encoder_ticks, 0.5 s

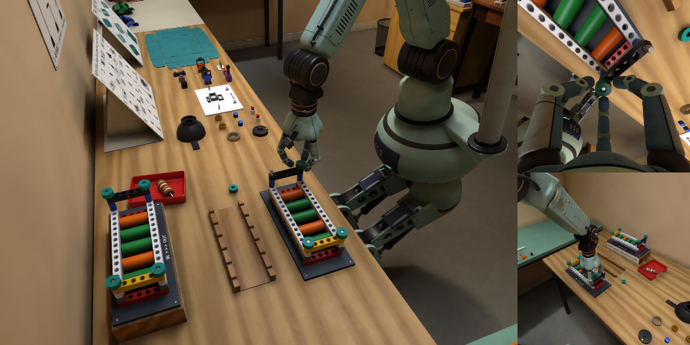R joints -20 13 117 -6 40 95, 374 140 104, 0 0 -100, 33 -94 0, 33, tips 0 -24 146, 21 13 146, -21 12 146. Torso joints 151. Base. Camera 647 838 683, -17 -75 -64, -97 25 -3
1821,2196,3376,1976,2501,3133,33,0,-24,146,21,13,146,-21,12,146,151,0,0,2048

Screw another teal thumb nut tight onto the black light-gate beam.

1820,2197,3374,1975,2505,2382,34,0,-25,146,21,13,146,-21,12,147,151,0,0,2048
